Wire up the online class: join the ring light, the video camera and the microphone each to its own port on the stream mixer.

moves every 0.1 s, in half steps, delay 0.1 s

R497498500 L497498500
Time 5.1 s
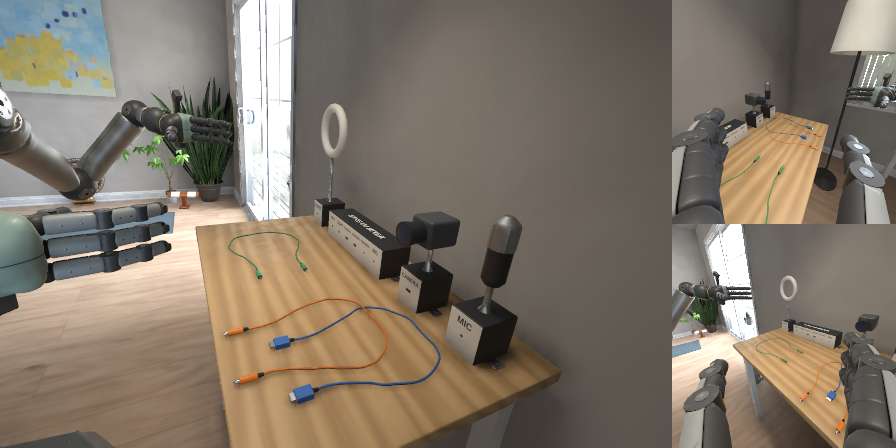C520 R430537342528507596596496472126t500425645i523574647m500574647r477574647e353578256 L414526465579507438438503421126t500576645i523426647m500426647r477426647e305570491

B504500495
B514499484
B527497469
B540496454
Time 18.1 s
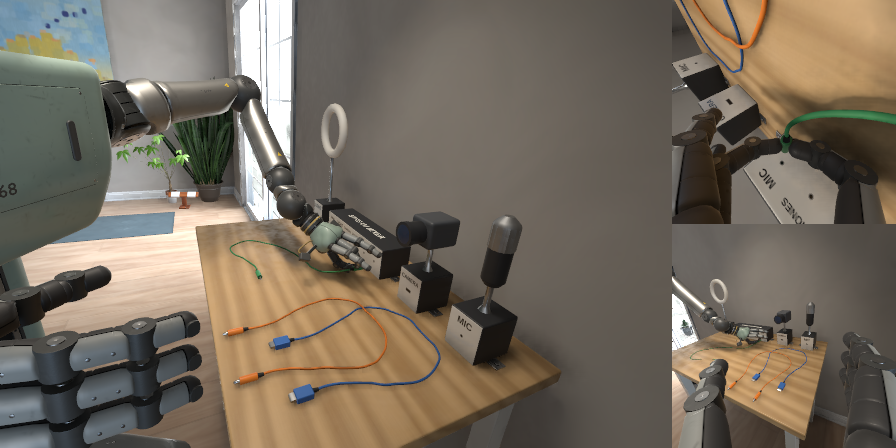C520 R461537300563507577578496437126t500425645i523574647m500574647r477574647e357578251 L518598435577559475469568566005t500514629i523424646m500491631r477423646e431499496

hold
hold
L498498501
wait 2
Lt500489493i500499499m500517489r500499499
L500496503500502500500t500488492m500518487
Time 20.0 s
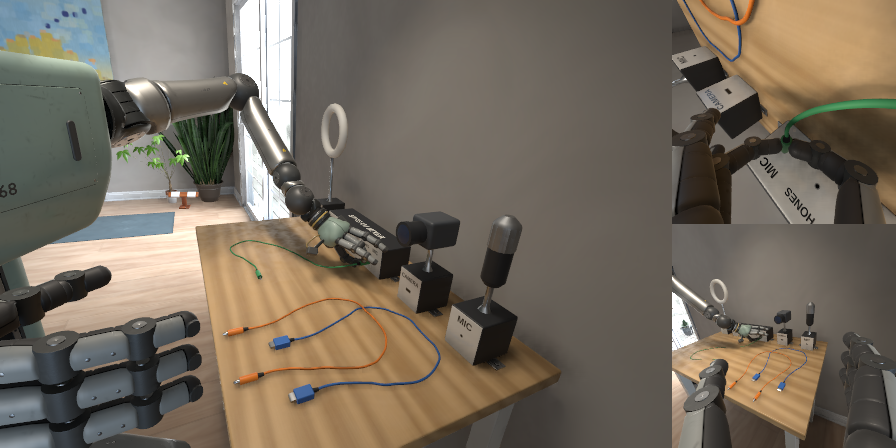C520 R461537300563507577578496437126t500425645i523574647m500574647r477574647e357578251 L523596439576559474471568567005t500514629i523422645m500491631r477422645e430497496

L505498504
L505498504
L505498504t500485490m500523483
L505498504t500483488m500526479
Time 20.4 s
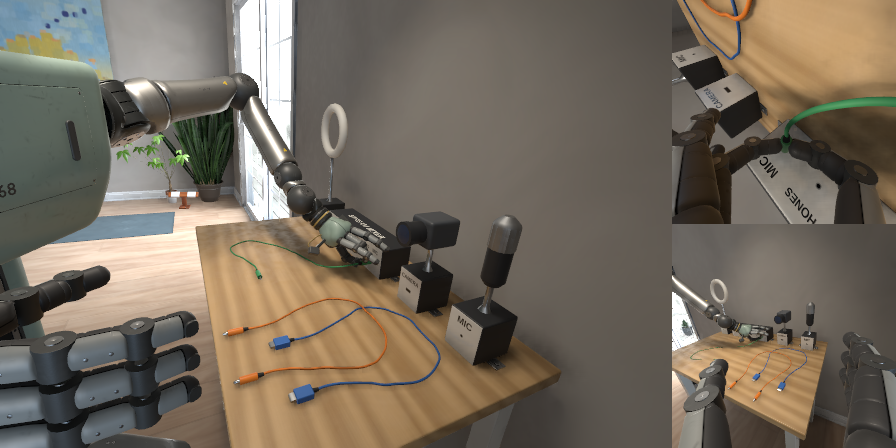C520 R461537300563507577578496437126t500425645i523574647m500574647r477574647e357578251 L523596439576559473471568567005t500514629i523422645m500491631r477422645e431497496

L506496505t500481485m500529475
L506496505t500479483m500532471
L498498501t500477481m500534467
hold
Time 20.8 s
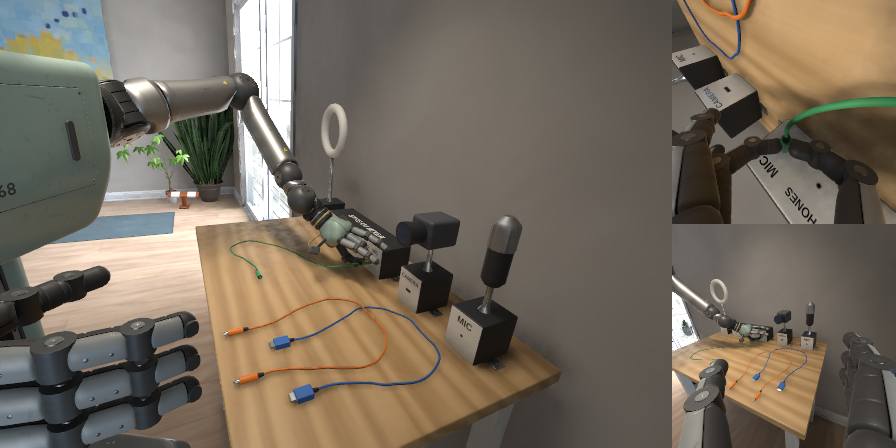C520 R461537300563507577578496437126t500425645i523574647m500574647r477574647e357578251 L523596440576559474471568567005t500514629i523422645m500491631r477422645e431497496

hold
L500498500
hold
hold
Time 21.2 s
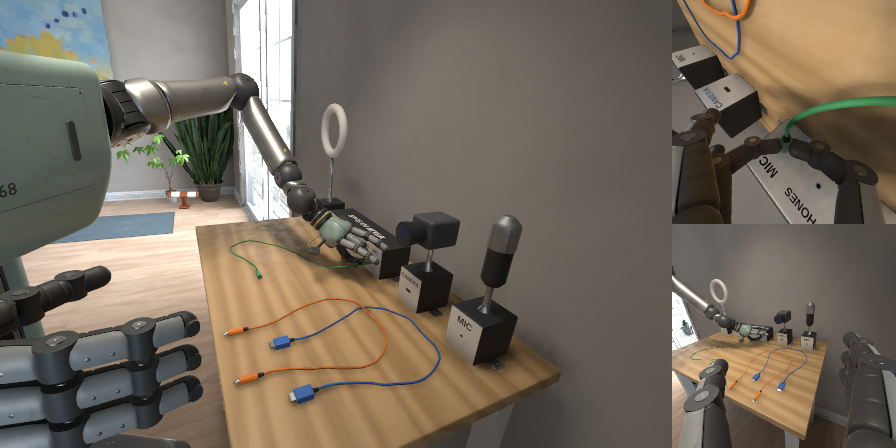C520 R461537300563507577578496437126t500425645i523574647m500574647r477574647e357578251 L523596440576559473471568567005t500514629i523422645m500491631r477422645e431497496

hold
L501498502
hold
L504496502
L505496504
hold
L506498505
L508498504
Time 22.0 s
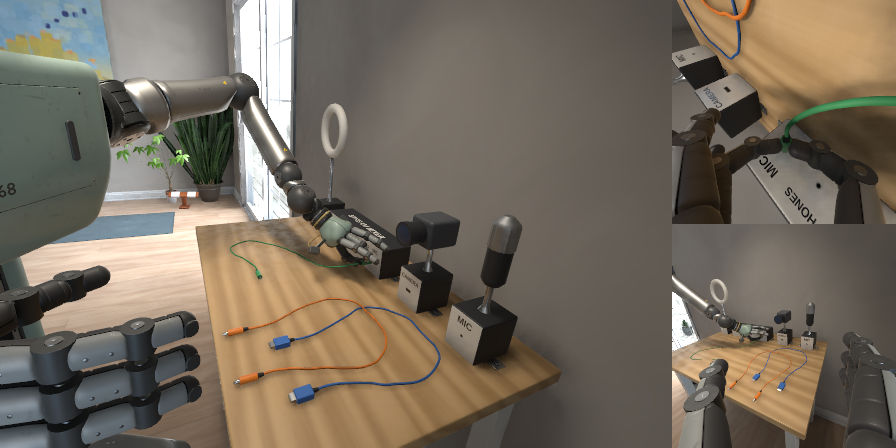C520 R461537300563507577578496437126t500425645i523574647m500574647r477574647e357578251 L524596440576560473471568567005t500514629i523422645m500491631r477422645e431497496

L508496504
L505496504
L505496504
L506496505
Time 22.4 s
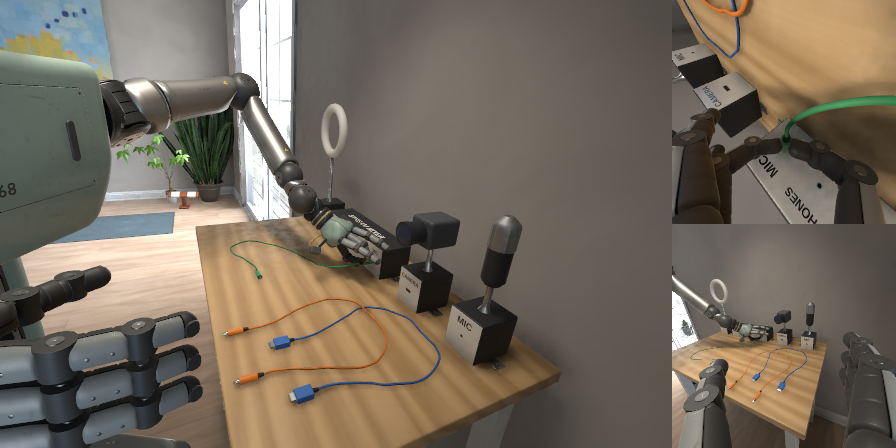C520 R461537300563507577578496437126t500425645i523574647m500574647r477574647e357578251 L524596440576560473471568567005t500514629i523422645m500491631r477422645e431497496

L508496504
L509496506
L509496506
L510496508
L512496506
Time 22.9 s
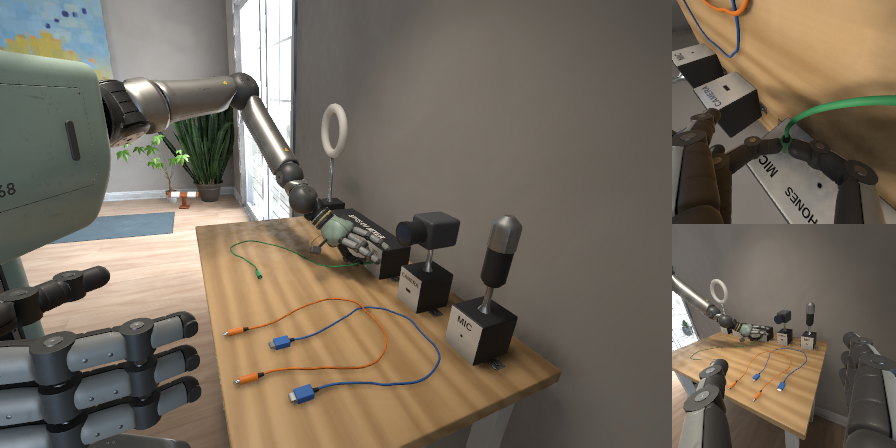C520 R461537300563507577578496437126t500425645i523574647m500574647r477574647e358578251 L524596440576560473471568567005t500514629i523422645m500491631r477422645e431497496

L498500501500500500500
L498498501
hold
hold
hold
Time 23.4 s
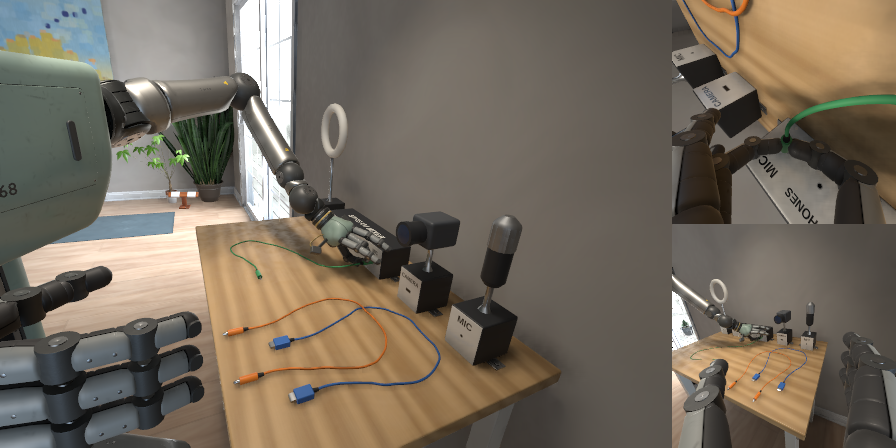C520 R461537300563507577578496437126t500425645i523574647m500574647r477574647e358578251 L524596440575560473471568568005t500514629i523422645m500491631r477422645e431497496

hold
L501498502500500497500t500480485m500530474
Lt500492495m500514492
Lt500501500m500501500
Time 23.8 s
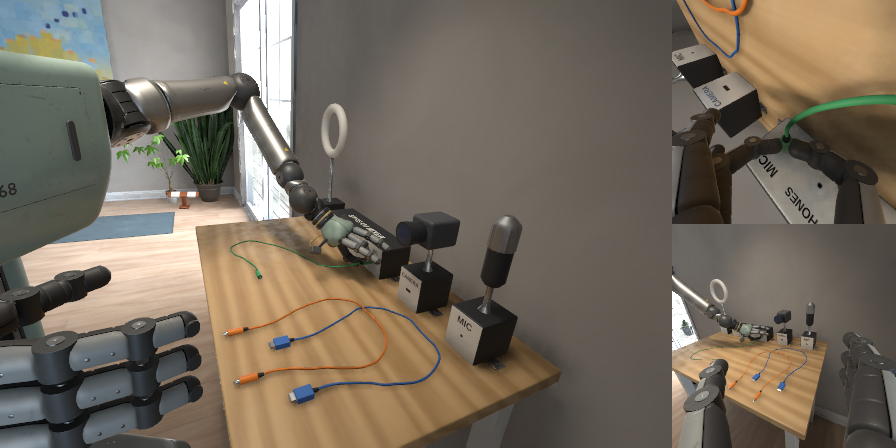C520 R461537300563507577578496437126t500425645i523574647m500574647r477574647e357578251 L524596440576559473471568568005t500514629i523422645m500491631r477422645e431497496

Lm500499500
Lt500501500
L500498500t500502500m500498500
Lt500503500i500498499m500496500r500498499
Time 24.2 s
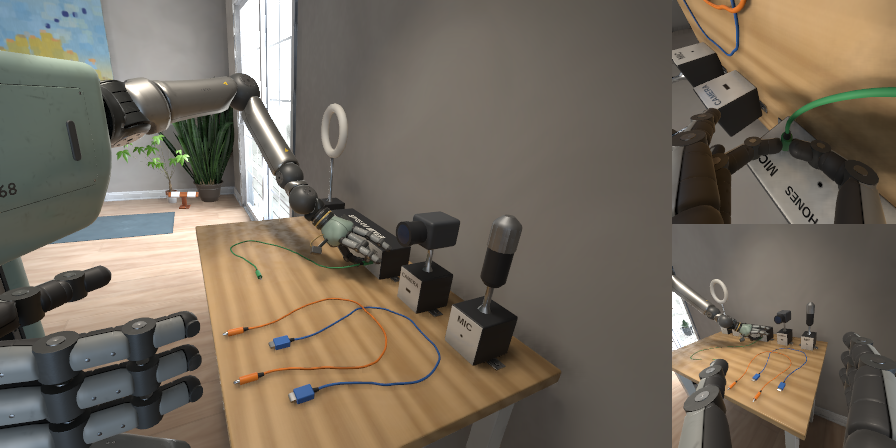C520 R461537300563507577578496437126t500425645i523574647m500574647r477574647e357578251 L525596440576559473471568568006t500515629i523422645m500490631r477422645e431497496

Lt500506500i500492496m500493500r500492496
L495502496499498498500t500507500i500485491m500491500r500484491
L493506493t500504500i500484490m500493499r500485491
L494506495i500484490m500496499r500488492
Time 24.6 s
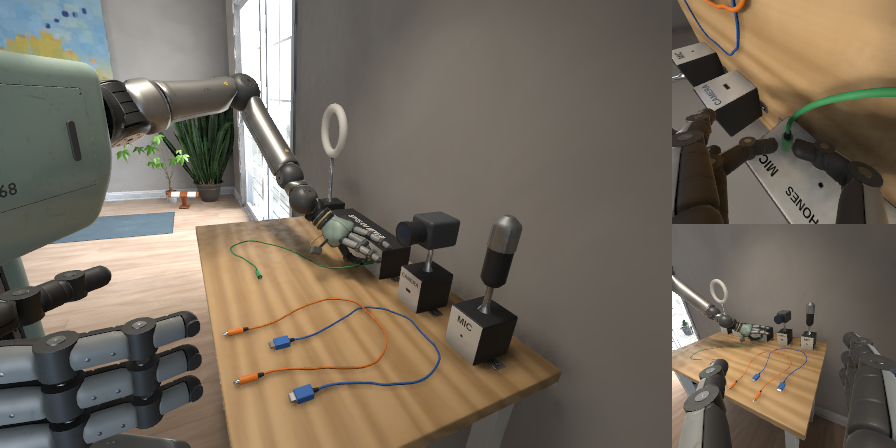C520 R461537300563507577578496437126t500425645i523574647m500574647r477574647e357578251 L524596440577559474471568567019t500520629i523413640m500483631r477412640e431498496

Li500488492r500491494
Lr500493495
Li500497497r500495496
Li500499499r500496497
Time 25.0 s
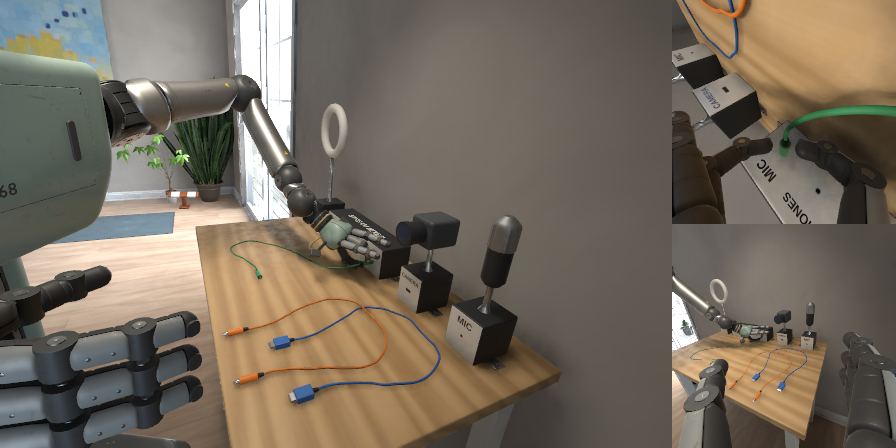C520 R461537300563507577578496437126t500425645i523574647m500574647r477574647e357578251 L524597439577558474471568567022t500521629i523399631m500481631r477401632e432498496

Li500497498
L499498498i500497498
hold
Li500499499
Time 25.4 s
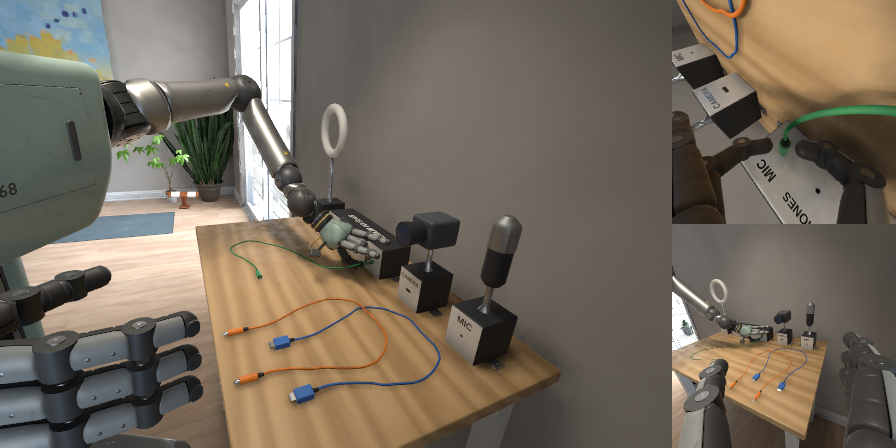C520 R461537300563507577578496437126t500425645i523574647m500574647r477574647e357578251 L524597439577558474471568567022t500521629i523398630m500481630r477397629e432498495

L497498500
Li500498498
hold
Lt500496500i500498498m500503500
L500500500t500495500m500505500
L503500500
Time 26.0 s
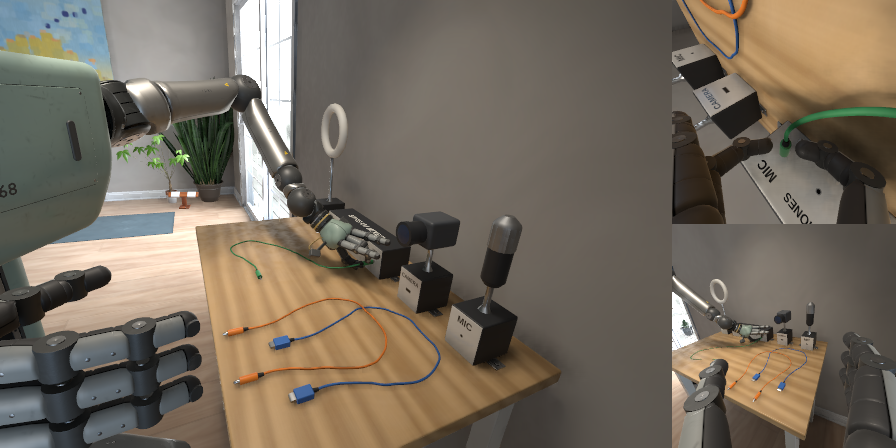C520 R461537300563507577578496437126t500425645i523574647m500574647r477574647e357578251 L524597439577558474471568567020t500520629i523399631m500482630r477398629e432498495

Lt500496500m500505500
Lt500497500m500505500
Lt500497500m500505500
Lt500499500m500505500
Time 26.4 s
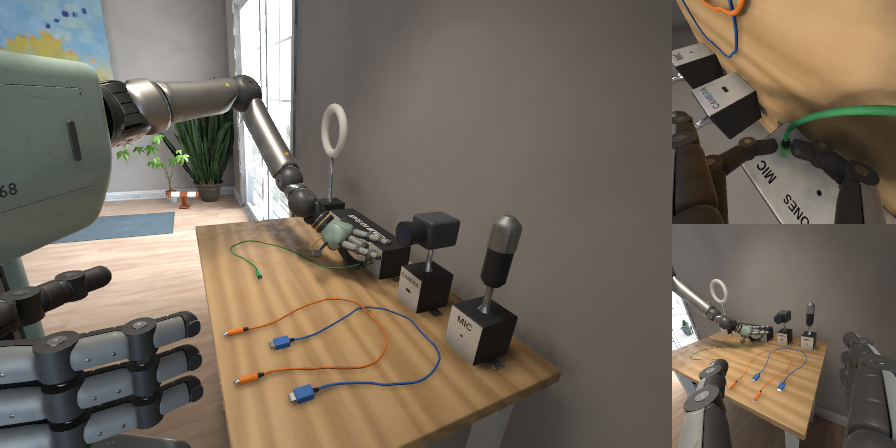C520 R461537300563507577578496437126t500425645i523574647m500574647r477574647e357578251 L525597439577558474471568567010t500516629i523400631m500487631r477398629e432498495

L497498500t500497498i500498498m500506497
Lt500488491i500501500m500520486r500503502
Lt500480484i500503503m500529473r500506505
L497498500t500478482i500506504m500531470r500507505
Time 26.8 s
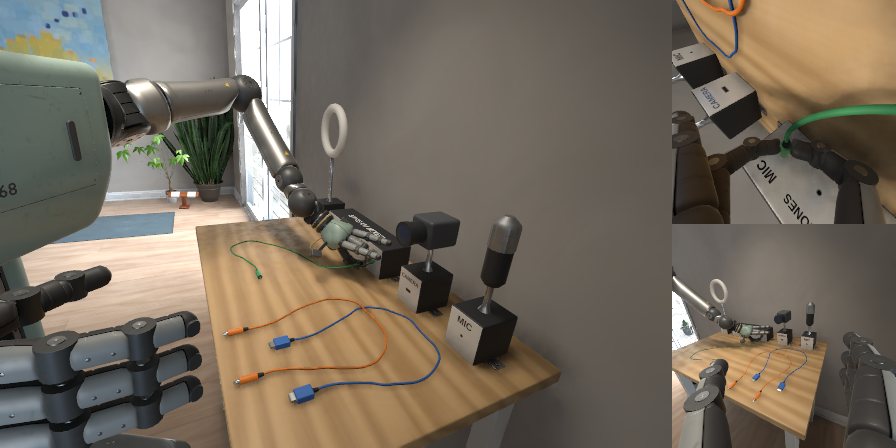C520 R461537300563507577578496437126t500425645i523574647m500574647r477574647e357578251 L525597439577558474471568567005t500514628i523403634m500491629r477401632e432498495

Lt500477483i500506504m500532470r500506505
Lt500478484i500506504r500506505
L500498503i500507504m500533470r500507504
L502496503i500507504r500507505
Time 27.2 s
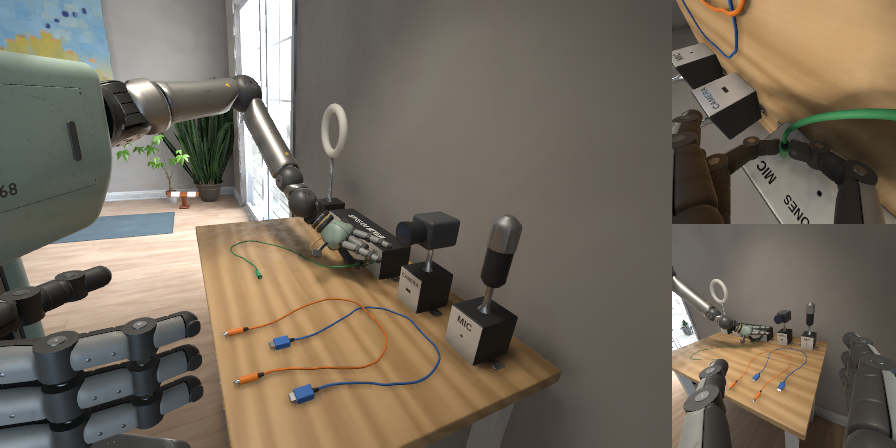C520 R461537300563507577578496437126t500425645i523574647m500574647r477574647e357578251 L525597439577559473471568567005t500513628i523410638m500490630r477407637e432498495

L506496505i500507504r500506504
L509496506i500507504r500507504
L511496509i500507504r500505503e507494495
L515496511e514490488
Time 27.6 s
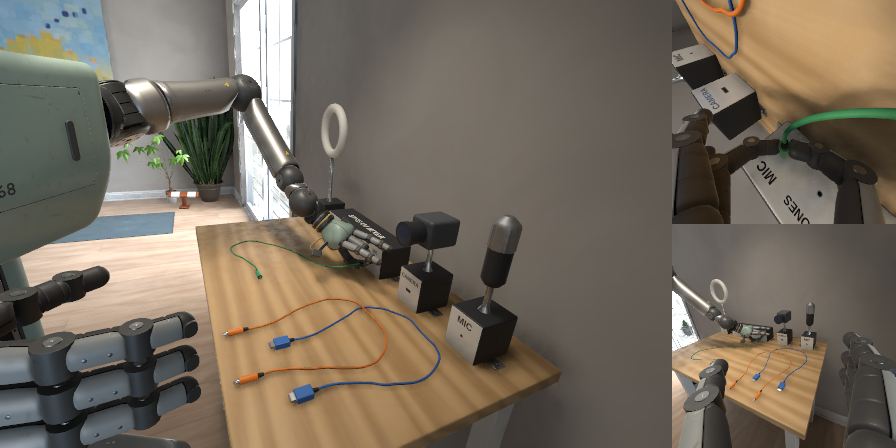C520 R461537300563507577578496437126t500425645i523574647m500574647r477574647e357578251 L525597439576559473471568567005t500512627i523418643m500490630r477416642e433498495

L516494513i500504502r500503501e514488488
L518492515e510490490
L520492515e510492490
L523492515i500501500r500504501e510494490
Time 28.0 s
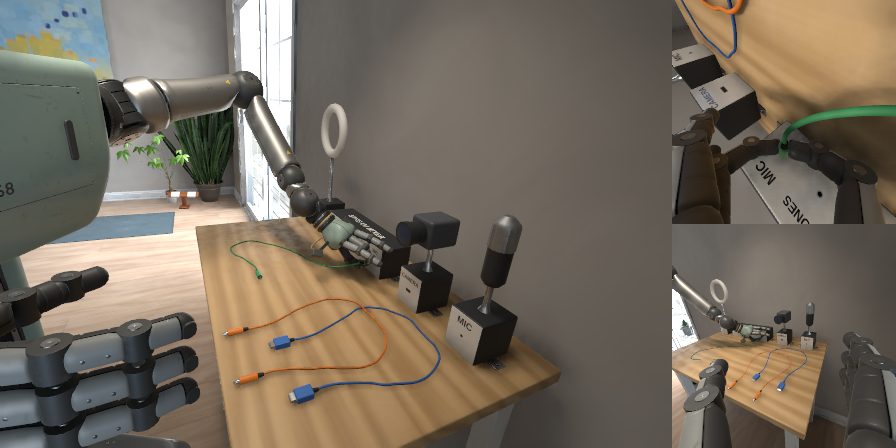C520 R461537300563507577578496437126t500425645i523574647m500574647r477574647e357578251 L526597440576559473471568567005t500512627i523421645m500490630r477419643e435496493

hold
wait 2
L512492511
L509492509
L506492508
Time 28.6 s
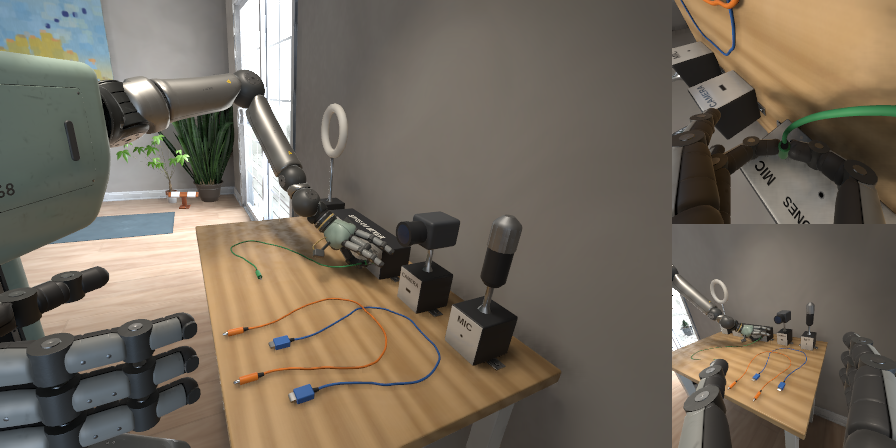C520 R461537300563507577578496437126t500425645i523574647m500574647r477574647e358578251 L526597440576559473471568567005t500512627i523422645m500490630r477422645e435496492

L502494506
L501494504
L497494502
hold
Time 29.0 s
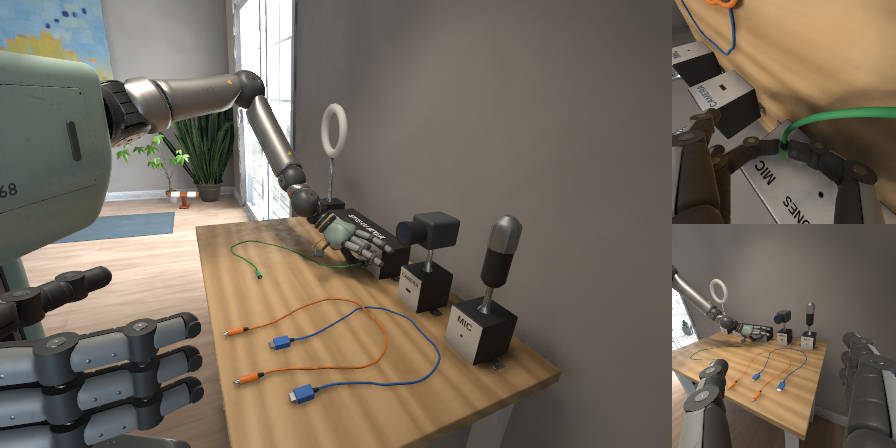C520 R461537300563507577578496437126t500425645i523574647m500574647r477574647e358578251 L526597440576559473471568567005t500512627i523422645m500490630r477422645e435496493

hold
hold
L497494502
L496494501
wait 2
L497496502t500488493m500520487
Lt500500499m500501500
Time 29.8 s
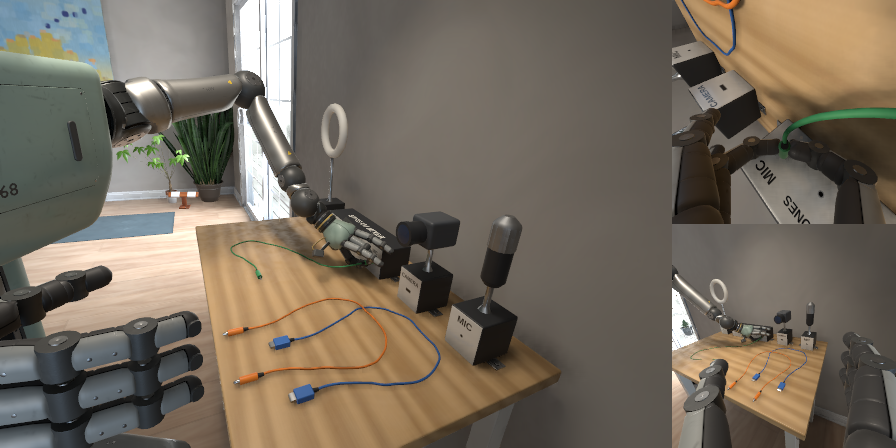C520 R461537300563507577578496437126t500425645i523574647m500574647r477574647e357578251 L526597440577559473471568567005t500512628i523422645m500490630r477422645e435496493

Lt500501500
Lm500500499
L500498500t500500499m500501499
Lt500501499i500498499m500500499r500498499
Lt500505499i500495498m500496499r500495498
L497496500t500508500i500487493m500492499r500486493
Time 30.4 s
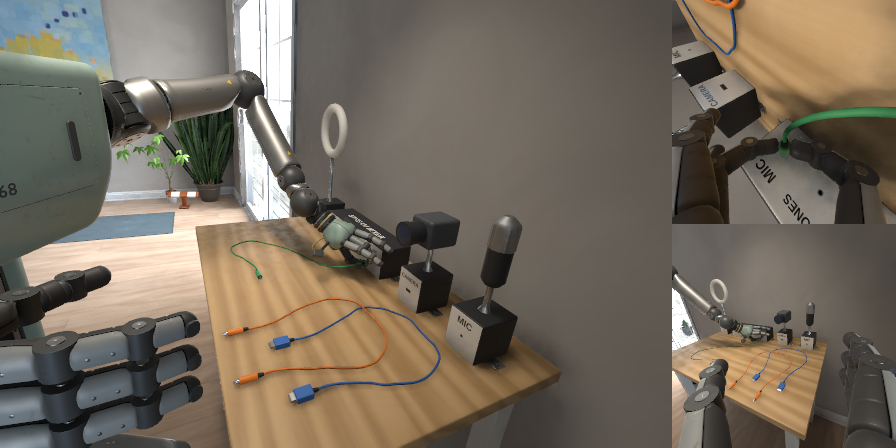C520 R461537300563507577578496437126t500425645i523574647m500574647r477574647e357578251 L526597440577558474471568567010t500515628i523421645m500488631r477422644e435496493

L485488493502500499500t500508501i500486492m500491500r500485492
L470480485504500499500t500504501i500487492m500495500r500484490
L456472480513500505500t500501501i500488491m500499501r500488491
L448466475525500512500t500499501i500490492r500491493
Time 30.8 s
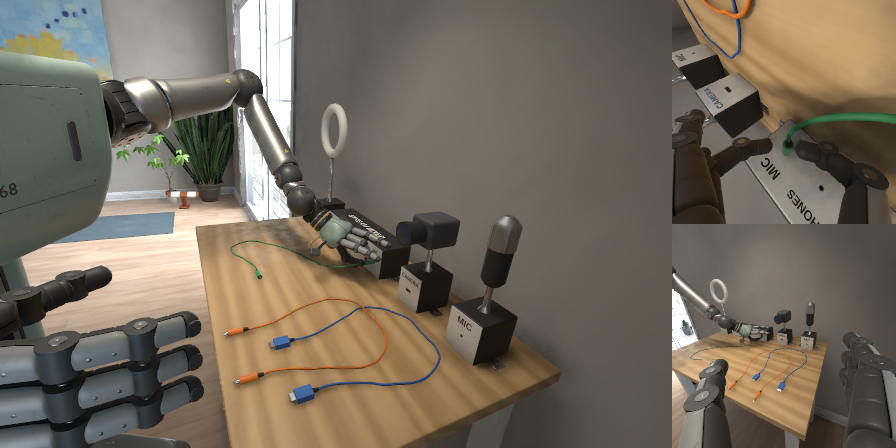C520 R461537300563507577578496437126t500425645i523574647m500574647r477574647e357578251 L522594438577559475471566569024t500522628i523407636m500480630r477405635e432492494

L446462475536498513500
L445464478545498515500i500495496
L449464480549496514500r500499499e553416412
L454468483545496512500e556440406
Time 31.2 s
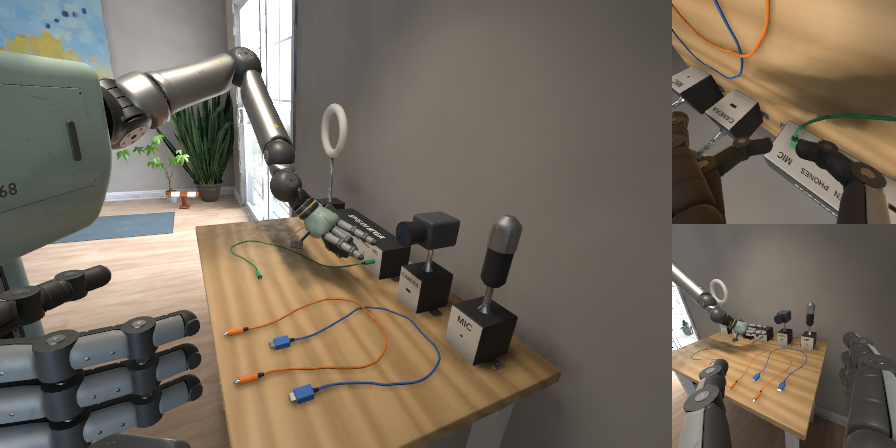C520 R461537300563507577578496437126t500425645i523574647m500574647r477574647e357578251 L510587433570571494465542584022t500521629i523398629m500481631r477398630e438476482

L461472486541496510500e558458408
L465474488536498509500e552468407
L469478490530498508500e544482417
L476482490525498504500e539508448
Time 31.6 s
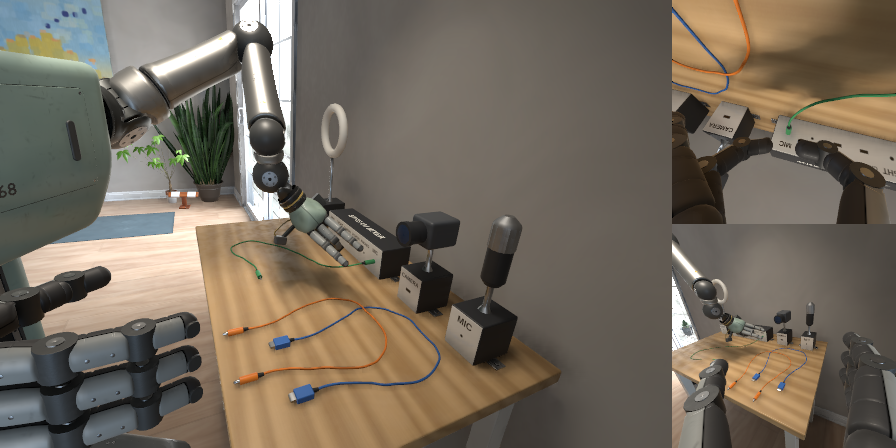C520 R461537300563507577578496437126t500425645i523574647m500574647r477574647e357578251 L502580430565574516462514591022t500521629i523397629m500481631r477398629e448468464

L480486492520498503500e533526474
L485490496514498502500e526526484
L492494499e514516492
L497498500503500500500e507508495
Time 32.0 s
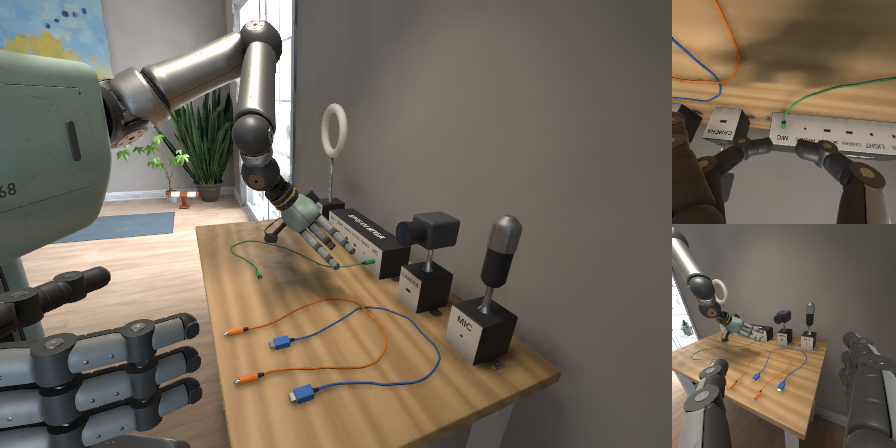C520 R461537300563507577578496437126t500425645i523574647m500574647r477574647e357578251 L499578428563574526461501592022t500521629i523397629m500481631r477398629e453473460

Le503502498
hold
L498498501
L498498504
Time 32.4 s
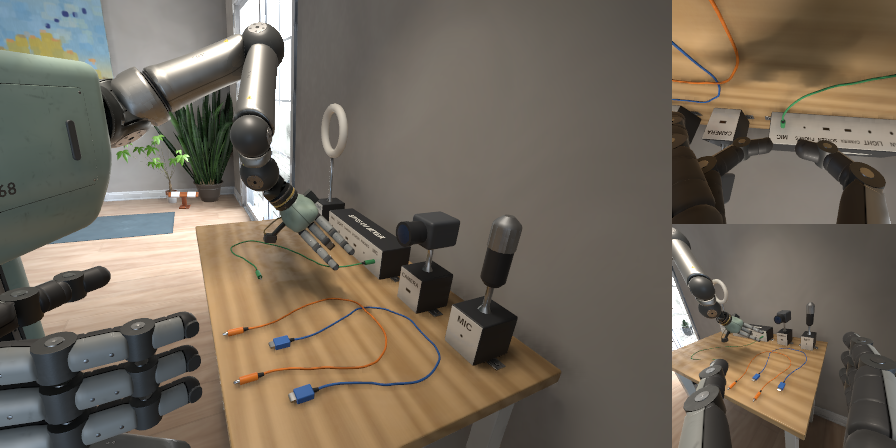C520 R461537300563507577578496437126t500425645i523574647m500574647r477574647e357578251 L499578428562574526461501592022t500521629i523397629m500481631r477398629e453473460

L500494510501500502500
L501490519503498500500
L501488529506498501500
L499484537507498503500e479486519
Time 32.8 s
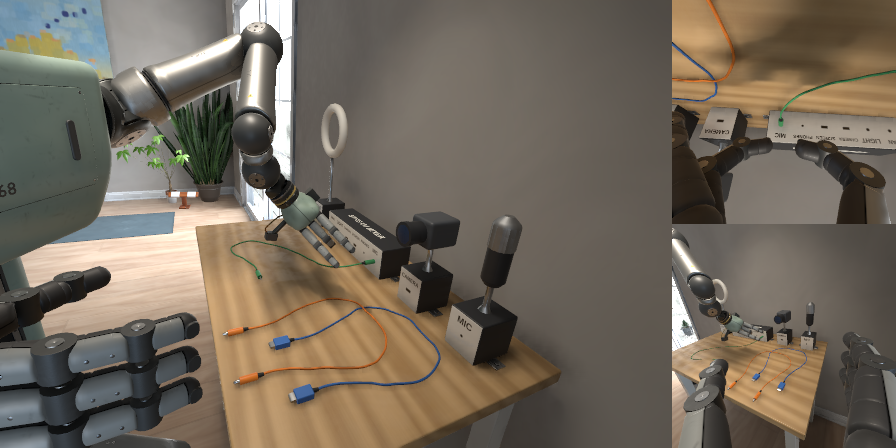C520 R461537300563507577578496437126t500425645i523574647m500574647r477574647e357578251 L499576431562573528460499592022t500521629i523397629m500481631r477398629e451472463

L499480544505498504500e468480527
L497478551505498504500e463480534
L496476557506498505500e459482539
L494476561506500505500e454482542
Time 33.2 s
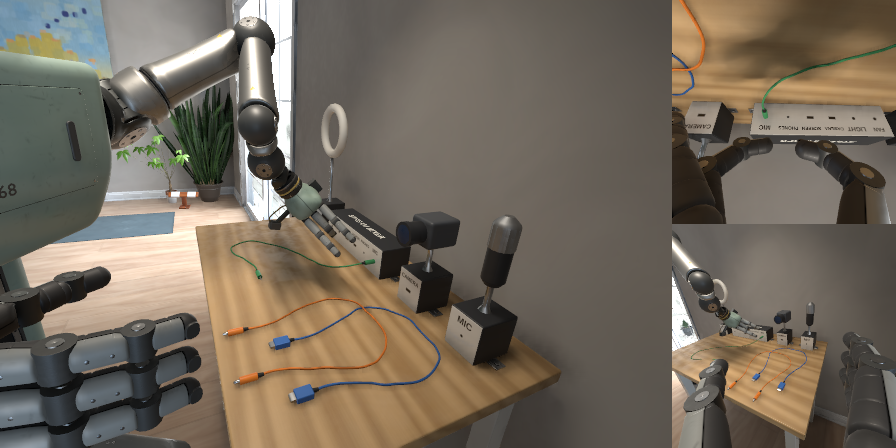C520 R461537300563507577578496437126t500425645i523574647m500574647r477574647e357578251 L499573439560574532459494591022t500521629i523397629m500481631r477398629e446469468

L491476563506500508500e448484544
L484476565506500508500e441488549
L481480563504500509500e438496551
L477484561501502512500e433502554
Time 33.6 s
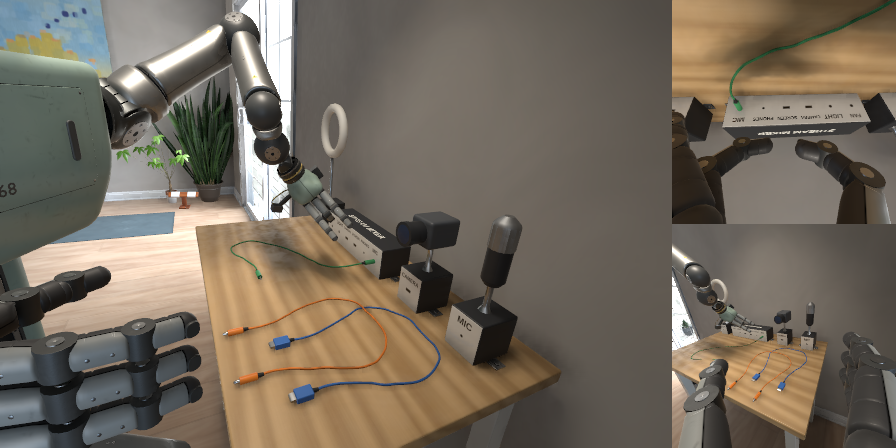C520 R461537300563507577578496437126t500425645i523574647m500574647r477574647e357578251 L496568455555576535460487591022t500521629i523397629m500481631r477398629e430466481

L475490554498504511500e432508553
L472498547495508511500e431516551
L469504536494512512500e431526551
L470510524491514511500e436534548
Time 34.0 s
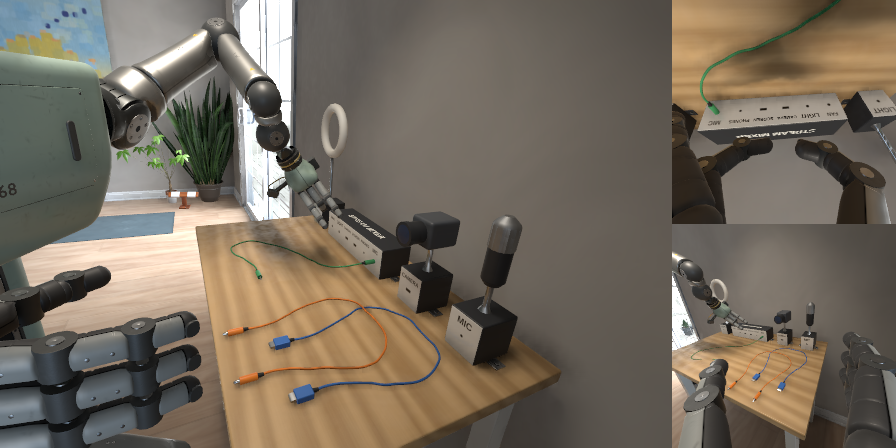C520 R461537300563507577578496437126t500425645i523574647m500574647r477574647e357578251 L490567466549582530466486593022t500521629i523397629m500481631r477398629e414470493

L473516510488518511500
L477520495487522509500
L481522479486528508500
L483524463485532506500
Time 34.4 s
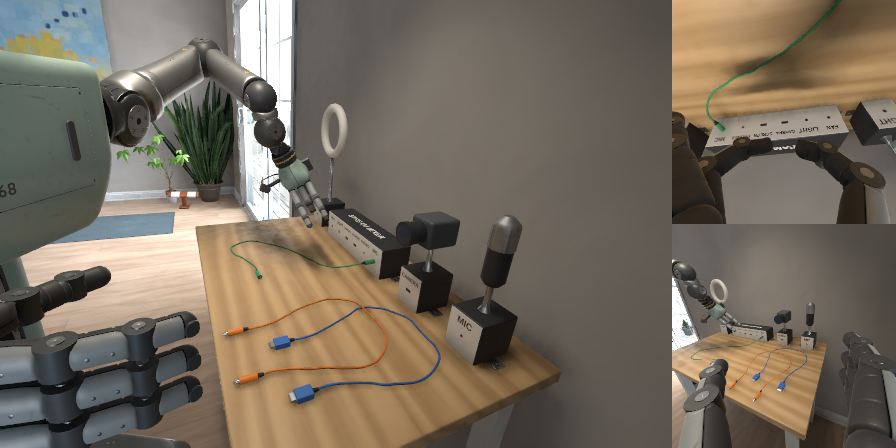C520 R461537300563507577578496437126t500425645i523574647m500574647r477574647e357578251 L485571466546587515481493598022t500521629i523397629m500481631r477398629e402482503

L489522446482536503500
L494518433480540499500e479574522
L496514422480544497500e488580518
L499508415483546493500e501580512
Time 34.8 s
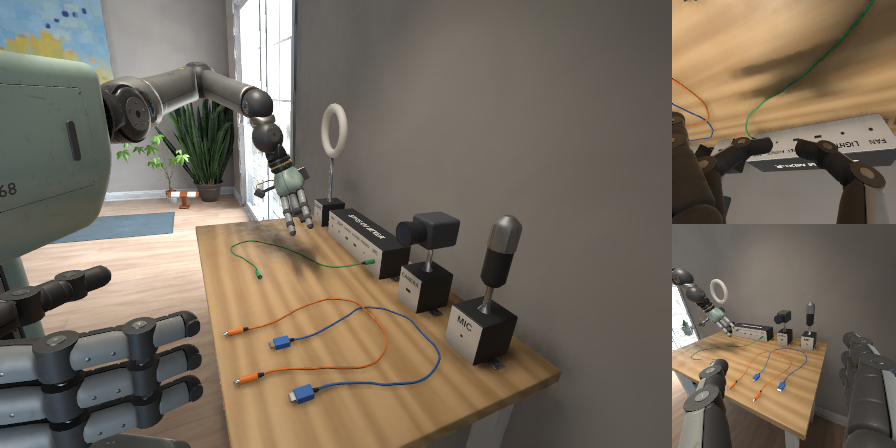C520 R461537300563507577578496437126t500425645i523574647m500574647r477574647e358578251 L484576452546588489510507599022t500521629i523397629m500481631r477398629e397498509

L501502408484546492500e511576509
L503496400485548489500e520570501
L500490400485546486500e523564498
Re499500498 L498484404487546485500e527554493
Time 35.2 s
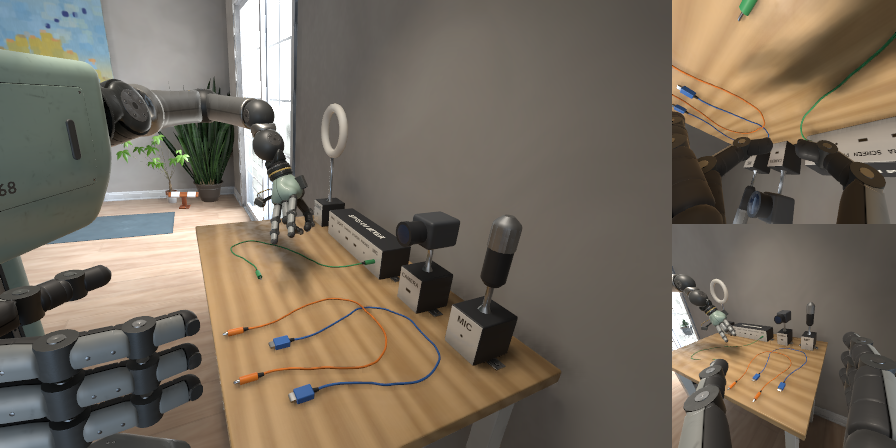C520 R461537300563507577578496437126t500425645i523574647m500574647r477574647e357578251 L484577431543582463545515588022t500521629i523397629m500481631r477398629e401514509

L496480407488544484500e531544493
L494476409489544481500e534542489
L491476418490540483500e535532487
L490478426491536484500e532528487
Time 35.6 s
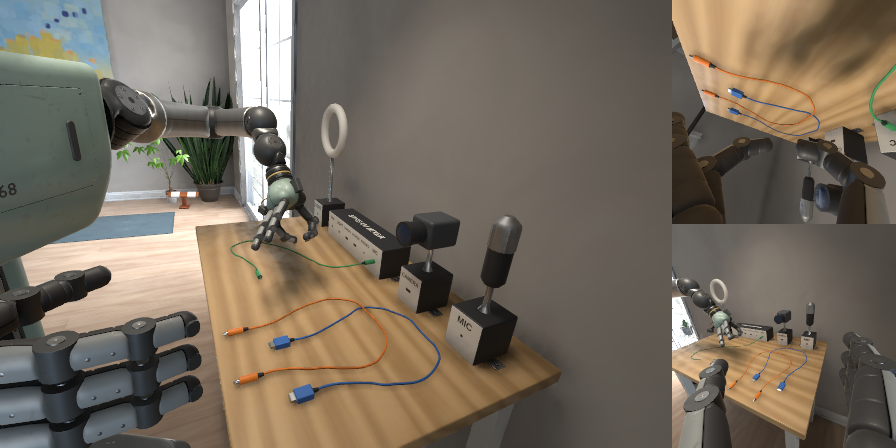C520 R461537300563507577578496437126t500425645i523574647m500574647r477574647e357578251 L483572410538573443573514567022t500521629i523397629m500481631r477398629e408523507

L491478435494532485500e534526486
L488480445495526486500e530520486
L488482455496522488500e523512491
L490484465496518491500e519508492
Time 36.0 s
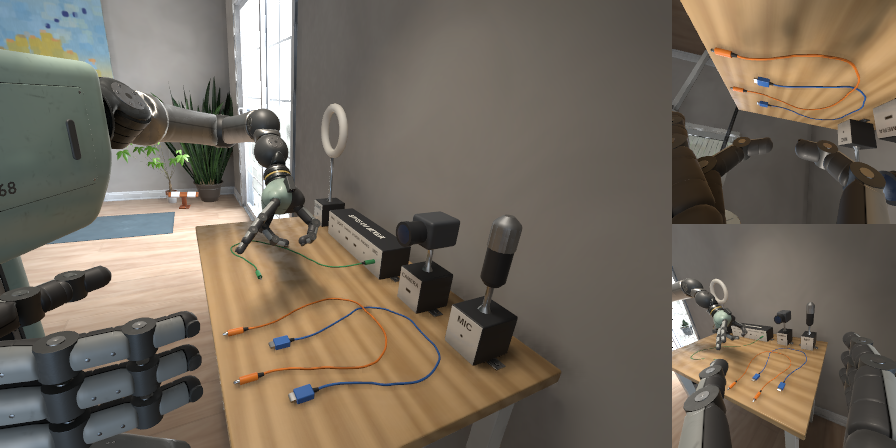C520 R461537300563507577578496437126t500425645i523574647m500574647r477574647e357578251 L481568396531567433588507548022t500521629i523397629m500481631r477398629e415527504

L492488474497514492500e514504495
L493492483498508494500e509504496
L497496492498504497500
L499498498
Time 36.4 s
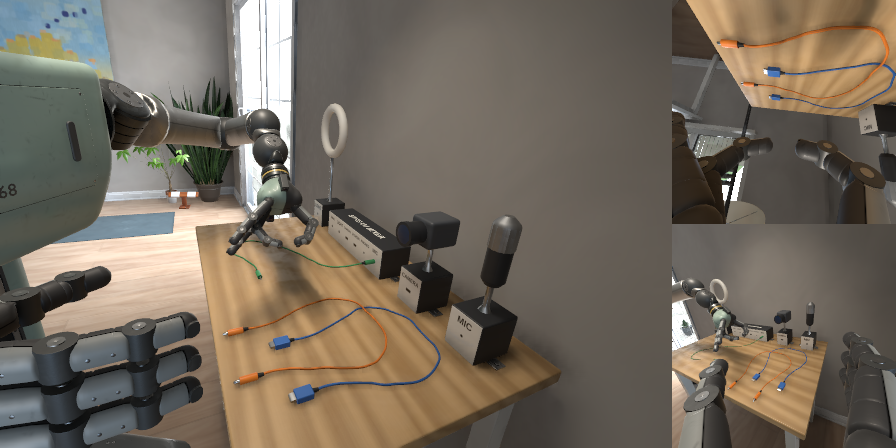C520 R461537300563507577578496437126t500425645i523574647m500574647r477574647e357578251 L480565391528564429592503540022t500521629i523397629m500481631r477398629e417528503

hold
hold
L497504492501510502500
L495510482501520502500
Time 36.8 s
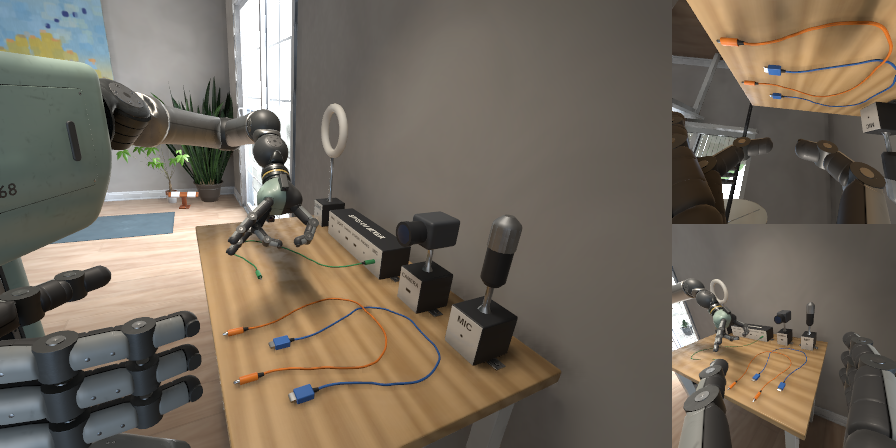C520 R461537300563507577578496437126t500425645i523574647m500574647r477574647e357578251 L480566391527564428592503538022t500521629i523397629m500481631r477398629e418529503

L495516472501530502500
L496522466501536502500
L496526459501544502500
L494528453501550502500
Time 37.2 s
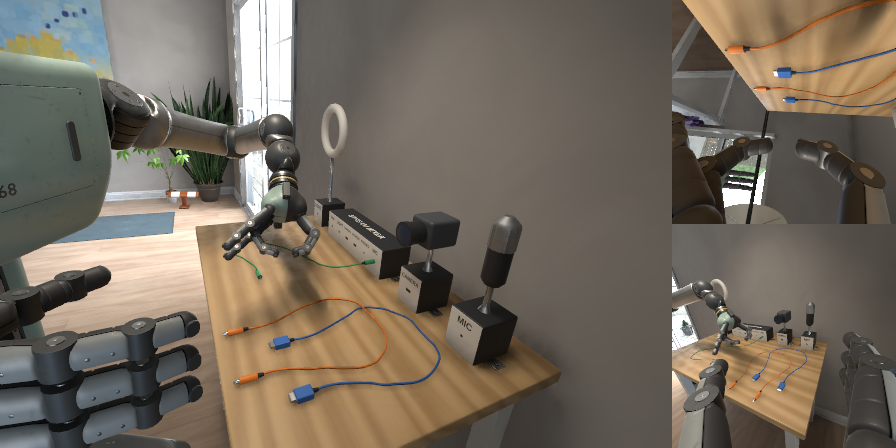C520 R461537300563507577578496437126t500425645i523574647m500574647r477574647e357578251 L479570384508565425599505515022t500521629i523397629m500481631r477398629e429536495

L492532447502556503500
L491534445504556502500e593502417
L490532444506558501500e595470413
L491532445507558500500e595446406
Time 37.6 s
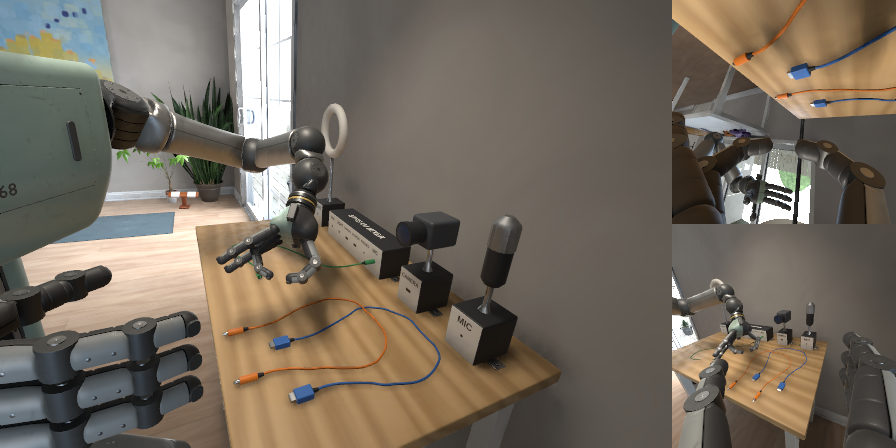C520 R461537300563507577578496437126t500425645i523574647m500574647r477574647e357578251 L477578372475566429596507473022t500521629i523397629m500481631r477398629e449536478

L492532447508556497500e591432397
L493532449509554496500e580426385
L492530454509550496500e567424380
L493528459507546495500e548432381
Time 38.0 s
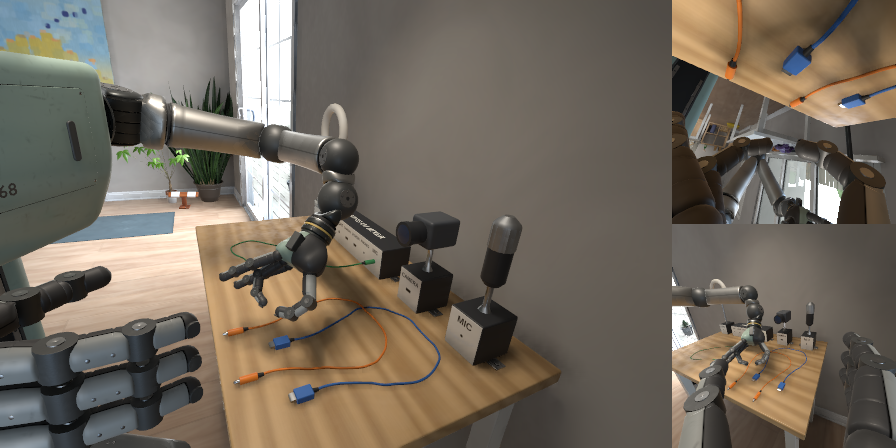C520 R461537300563507577578496437126t500425645i523574647m500574647r477574647e357578251 L475585361450571450576508436022t500521629i523397629m500481631r477398629e466521453

L491528467505540494500e536446391
L489528474505536494500e522456399
L490526485505528494500
L490526492505524494500
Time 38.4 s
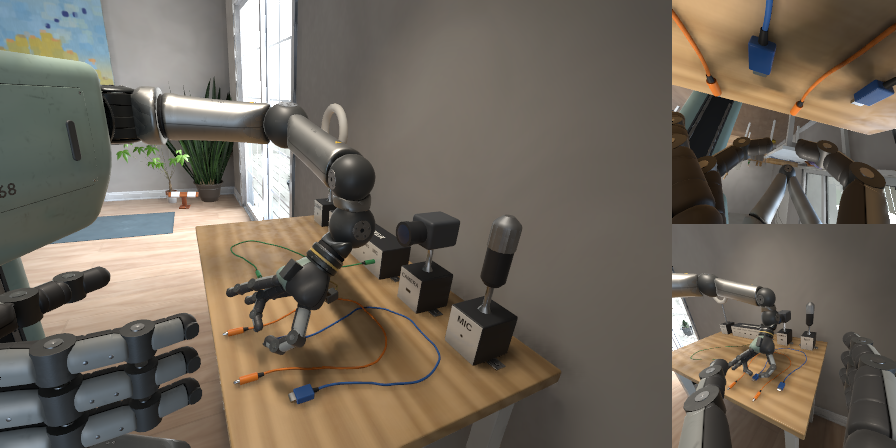C520 R461537300563507577578496437126t500425645i523574647m500574647r477574647e357578251 L473591354440575470554509416022t500521629i523397629m500481631r477398629e471511432

L488522496504518495500
L492516499502512496500
L494508502500508497500
L497502502
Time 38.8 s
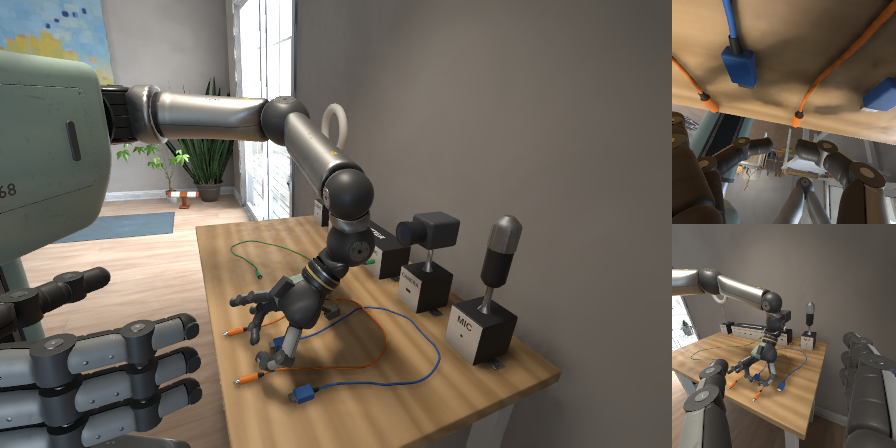C520 R461537300563507577578496437126t500425645i523574647m500574647r477574647e357578251 L472596353440577479543510410022t500521629i523397629m500481631r477398629e472510425

hold
hold
L496512491502500496500
L493524483503500493500
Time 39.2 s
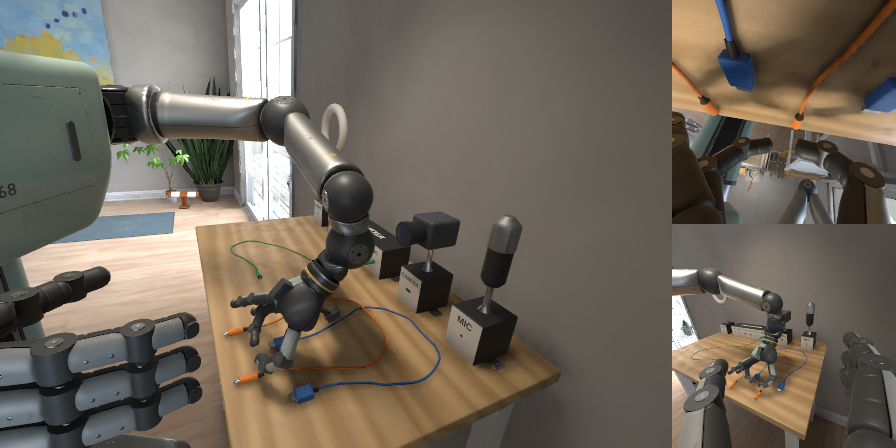C520 R461537300563507577578496437126t500425645i523574647m500574647r477574647e357578251 L471597353441578480543510410022t500521629i523397629m500481631r477398629e472511424

L493530483503500493500
L495530489501500494500
L497526495
L497518500
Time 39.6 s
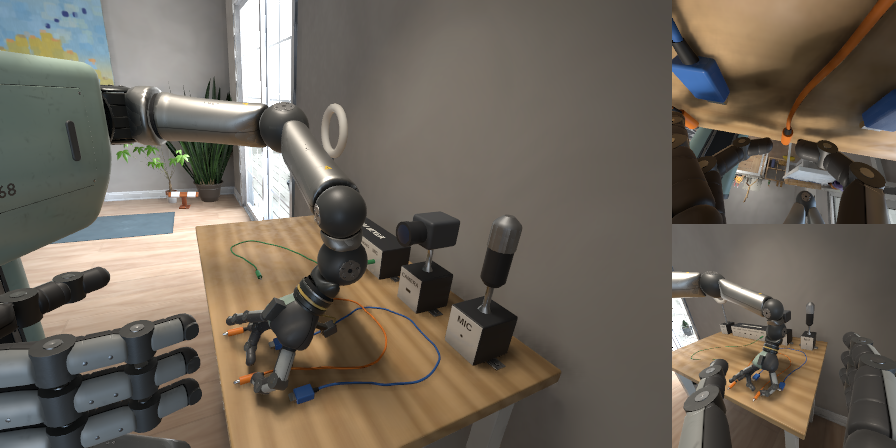C520 R461537300563507577578496437126t500425645i523574647m500574647r477574647e357578251 L471604350443580481543509410022t500521629i523397629m500481631r477398629e472514422

L498510501
hold
hold
hold
Lt500499501m500502500
